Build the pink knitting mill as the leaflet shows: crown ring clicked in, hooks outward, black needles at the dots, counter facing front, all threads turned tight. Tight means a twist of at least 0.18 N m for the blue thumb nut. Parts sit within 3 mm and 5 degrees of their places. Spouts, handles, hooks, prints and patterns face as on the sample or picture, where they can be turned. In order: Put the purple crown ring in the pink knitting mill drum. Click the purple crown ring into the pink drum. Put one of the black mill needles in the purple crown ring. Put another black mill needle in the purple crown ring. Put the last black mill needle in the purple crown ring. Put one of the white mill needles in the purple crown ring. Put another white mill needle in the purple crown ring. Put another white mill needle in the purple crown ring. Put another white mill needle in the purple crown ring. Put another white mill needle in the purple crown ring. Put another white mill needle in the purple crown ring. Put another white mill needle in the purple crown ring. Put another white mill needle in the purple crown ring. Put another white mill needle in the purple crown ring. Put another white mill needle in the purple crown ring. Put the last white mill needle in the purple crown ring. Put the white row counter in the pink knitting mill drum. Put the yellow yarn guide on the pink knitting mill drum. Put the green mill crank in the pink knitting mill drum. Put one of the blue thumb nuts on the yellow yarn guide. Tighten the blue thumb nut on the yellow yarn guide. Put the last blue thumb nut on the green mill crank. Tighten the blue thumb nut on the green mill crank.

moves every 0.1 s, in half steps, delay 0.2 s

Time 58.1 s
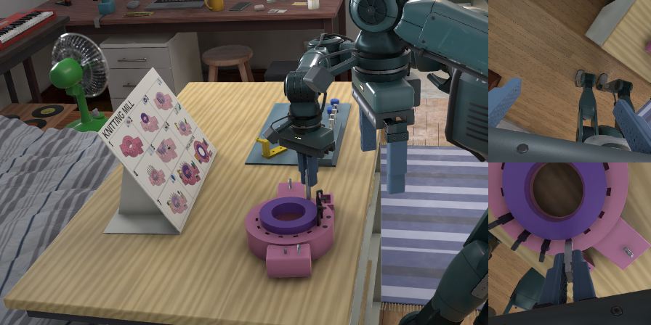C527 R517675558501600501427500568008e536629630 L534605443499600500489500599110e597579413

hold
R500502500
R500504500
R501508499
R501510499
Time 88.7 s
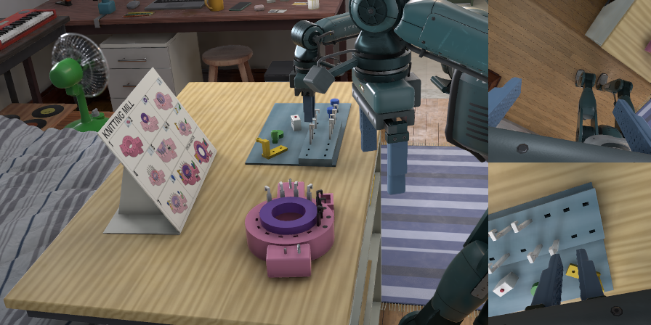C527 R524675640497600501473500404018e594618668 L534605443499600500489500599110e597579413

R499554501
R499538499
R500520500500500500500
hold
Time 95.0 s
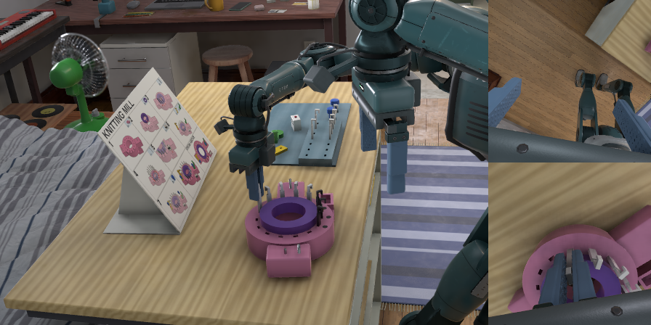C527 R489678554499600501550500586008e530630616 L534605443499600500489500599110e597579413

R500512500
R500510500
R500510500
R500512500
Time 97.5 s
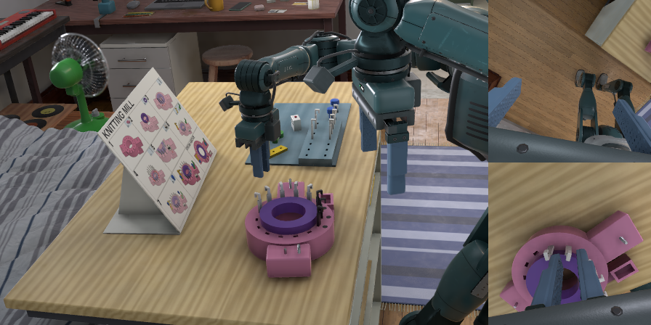C527 R493667564499600501547500588018e534626627 L534605443499600500489500599110e597579413

R541506598501490499500
R539504597501490499500
R538506599500492500500
R541506601500492500500
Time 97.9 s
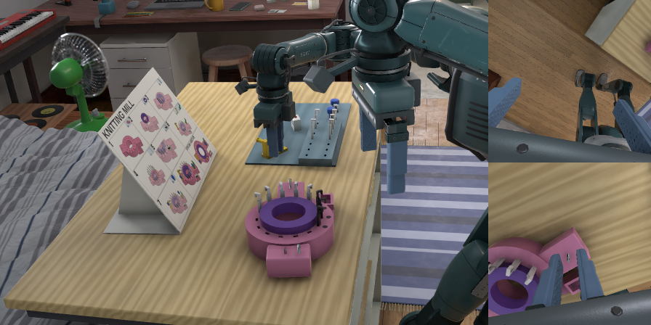C527 R502668586498600501541500591018e547626645 L534605443499600500489500599110e597579413

R539504600500492500500
R539504600501492501500
R539504600503492500500
R539504600501492499500
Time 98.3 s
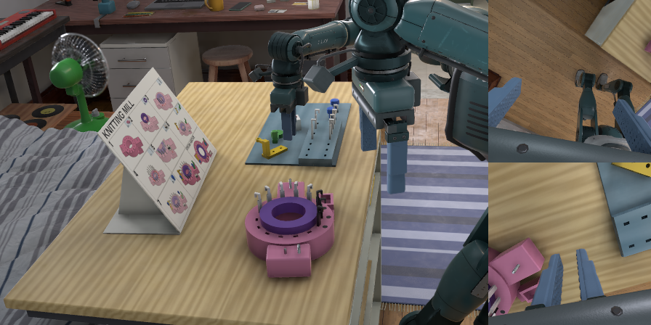C527 R511669611497600500535501594018e571623662 L534605443499600500489500599110e597579413

R539506600500492500500
R538508599500492500500
R538510596501490501500
R535526590501492501500e570486509
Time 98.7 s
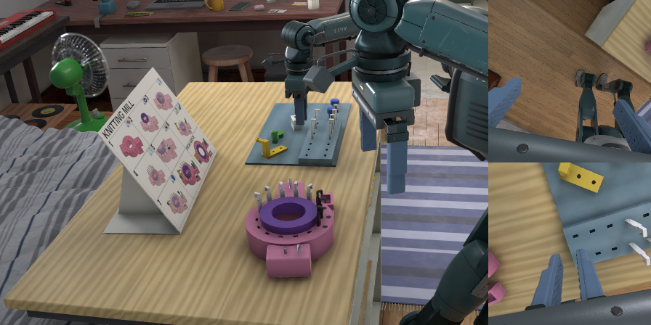C527 R520670633497600501529500596018e590618668 L534605443499600500489500599110e597579413

R530544581500492500500
R517560550
R505566518
R500556503
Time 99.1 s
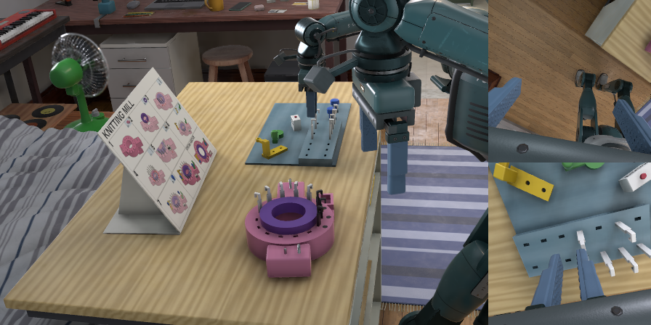C527 R527676650497600501524500597018e601616669 L534605443499600500489500599110e597579413

R499540499
R499520499
R500506500
R500500500
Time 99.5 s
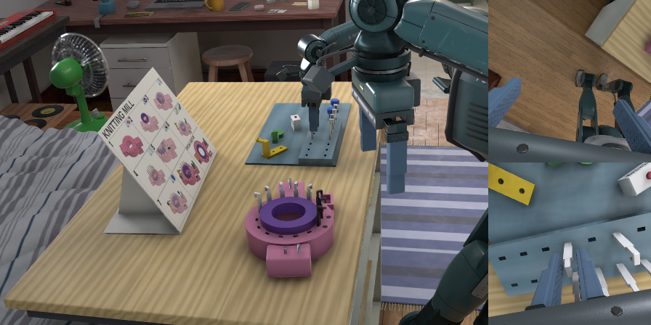C527 R527688652497600501523500597018e600616669 L534605443499600500489500599110e597579413

hold
R500500500500500500489
hold
hold
hold
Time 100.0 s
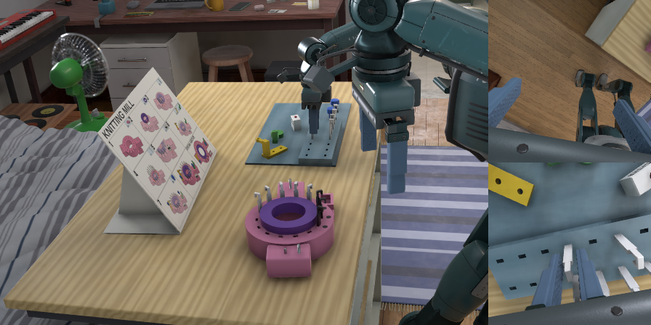C527 R527688652497600501523500597010e600616669 L534605443499600500489500599110e597579413

hold
R500500500500500500497
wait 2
R500488500
R500476500
R501466499
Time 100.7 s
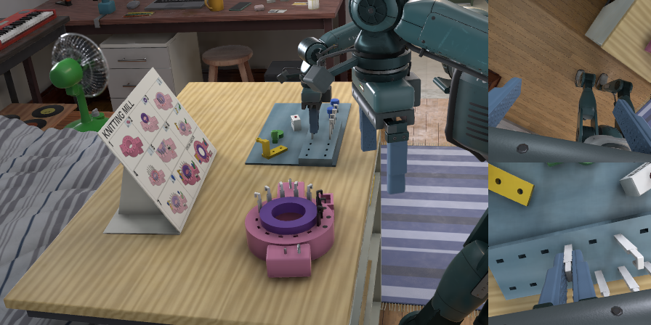C527 R527688652497600501523500597008e600616669 L534605443499600500489500599110e597579413

R500458494500496500500
R495450482501482499500
R488446465503464500500
R479456446503448500500
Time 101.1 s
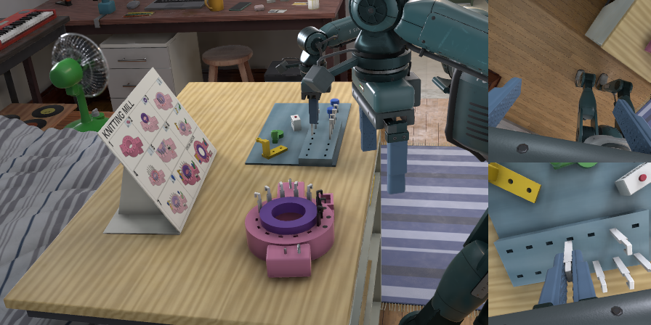C527 R527678650497600501517500599008e601615669 L534605443499600500489500599110e597579413

R474468431501438499500
R471478425501434499500
R469484424501434499500
R469486424501434499500
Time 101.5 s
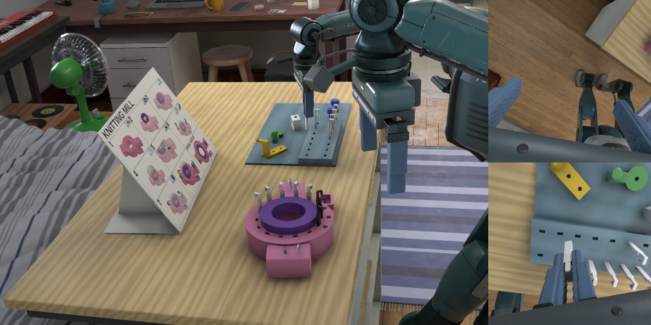C527 R522671636497600501474498596008e591618668 L534605443499600500489500599110e597579413

R469486424501434499500
R470486422500434500500e428510478
R470486422500436500500
R470486422501434499500
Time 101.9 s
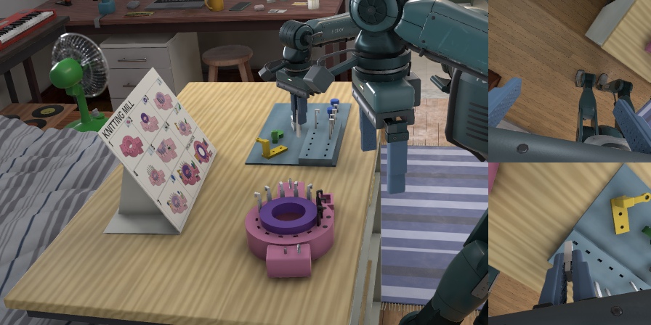C527 R516668622498600501435498576008e580621665 L534605443499600500489500599110e597579413

R469488424501434499500
R469486424500436500500
R471486425500436500500
R470486422501432499500
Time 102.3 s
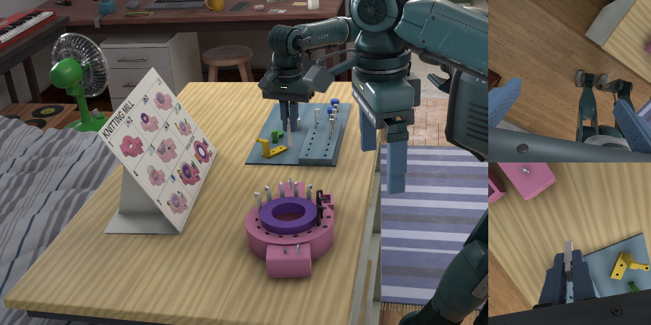C527 R509665603498600501405498531008e561624656 L534605443499600500489500599110e597579413

R470486422501434499500
R470488422500434500500e440490444
R470488422500434500500e446490443
R471486425500434500500
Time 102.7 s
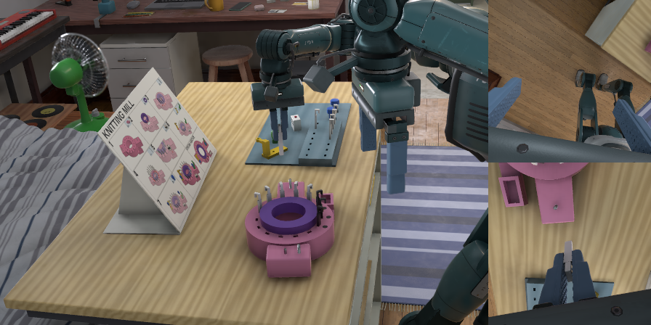C527 R502662586499600501402499480008e546623645 L534605443499600500489500599110e597579413

R470488422500434500500
R470494422500436500500e457482434 Le500498500
R469498421500434500500e460474434
R469502424500434500500
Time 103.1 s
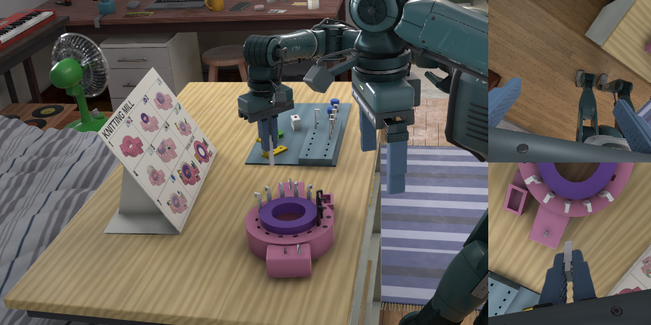C527 R496659571499600501419499441008e538622634 L534605443499600500489500599110e597579413

R469510424500432500500
R472524429500434500500
R475540438500438500500
R481556456500448500500
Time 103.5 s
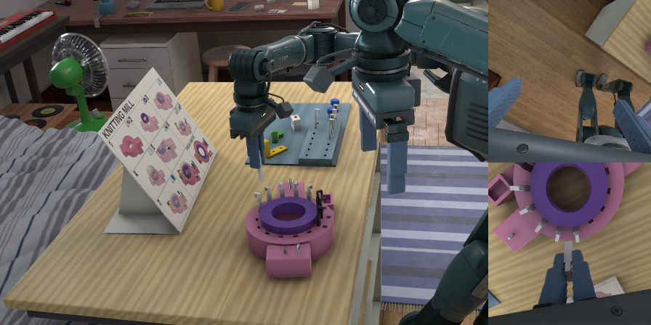C527 R490661554499600501458500409008e530619619 L534605443499600500489500599110e597579413

R487562475500462500500
R495548490499480501500
R500532497
R500514500
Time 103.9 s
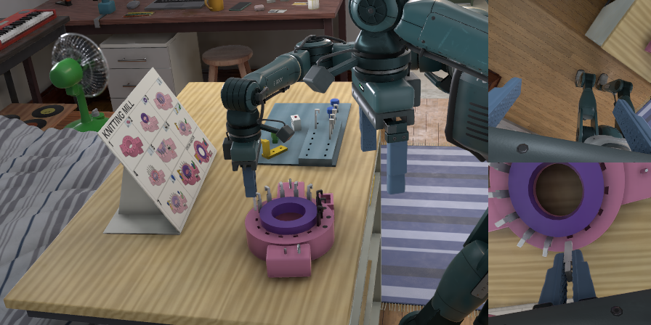C527 R486674546499600501492501400008e527624609 L534605443499600500489500599110e597579413

hold
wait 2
R500502500
R499504501
R499508501
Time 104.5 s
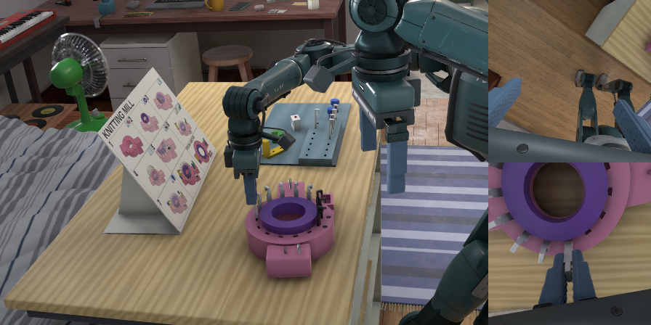C527 R486675546499600500492500400008e527625609 L534605443499600500489500599110e597579413

R500510500
R500512500
R500512500
R500512500
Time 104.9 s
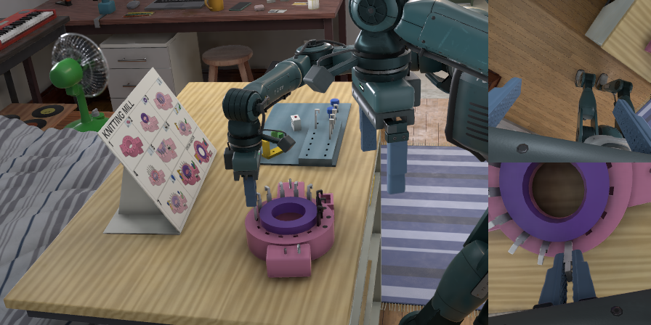C527 R486677546499600500492500400008e527626609 L534605443499600500489500599110e597579413

R500512500
R500512500
R500512500
R500512500
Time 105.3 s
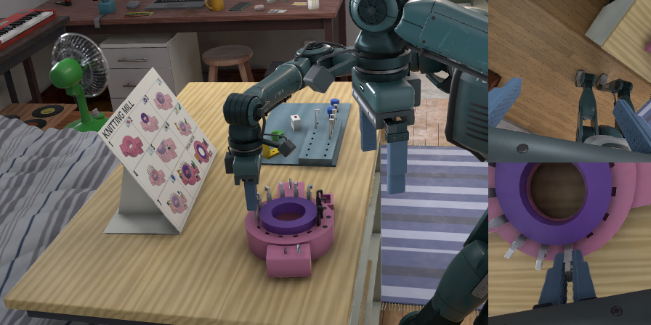C527 R486679546499600500492500400008e527627609 L534605443499600500489500599110e597579413

R500512500
R500512500
R500510500
R500508500
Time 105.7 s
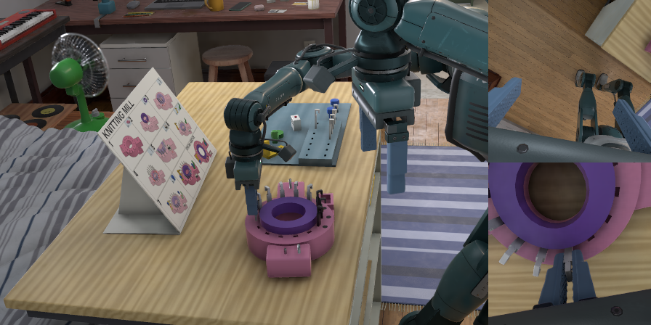C527 R486682546499600500492500400008e528628609 L534605443499600500489500599110e597579413

R500506500
hold
hold
R500500500500500500510
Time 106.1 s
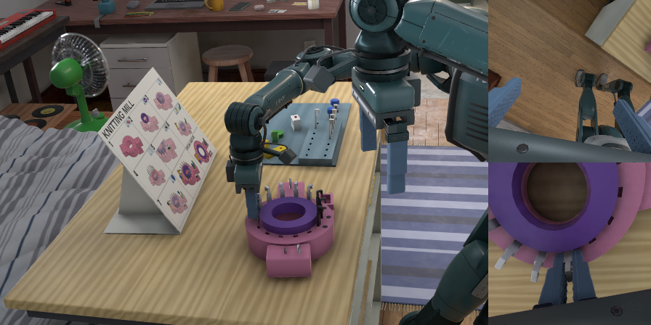C527 R486684546499600500492500400008e528629609 L534605443499600500489500599110e597579413

hold
hold
hold
hold
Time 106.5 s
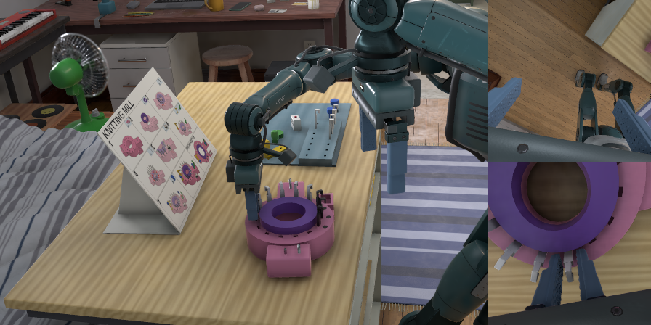C527 R486684546499600500492500400018e528629609 L534605443499600500489500599110e597579413

hold
R500484500
R501464501
R505438507
R512424519
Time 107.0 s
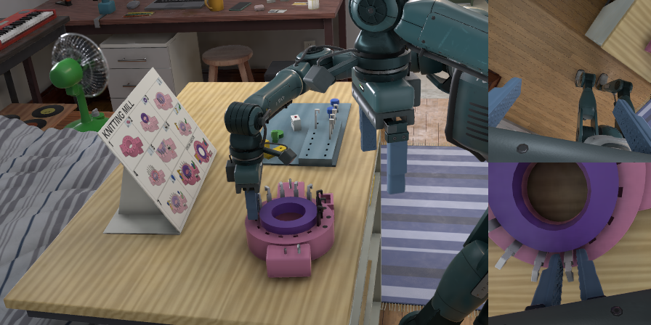C527 R486682546499600500492500400018e528628609 L534605443499600500489500599110e597579413

R527436548500502500500
R541464577500504500500
R548488594501504499500
R549500595501504499500
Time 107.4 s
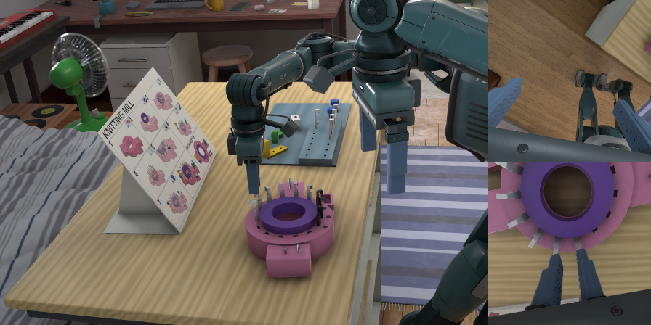C527 R489669551499600500491500400018e529623615 L534605443499600500489500599110e597579413

R548504594500504500500
R549506595500504500500
R549506595500504500500
R549504595501504499500
